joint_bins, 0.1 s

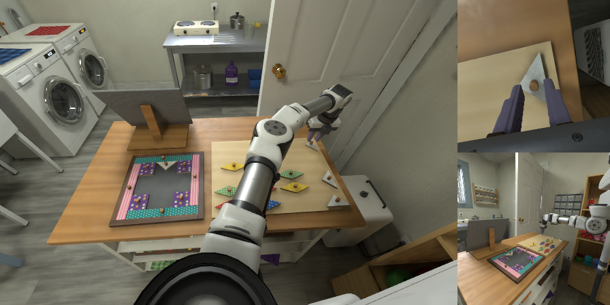R joints 30 89 95 40 94 82 -58, 719 -544 872, 14 -3 -99, -22 -98 0, 26. Torso joints 647. Base. Camera 246 -22 1438, 65 -19 -74, -28 -96 0

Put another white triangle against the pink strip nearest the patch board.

128 127 128 127 128 127 128 61 128 128 128 128
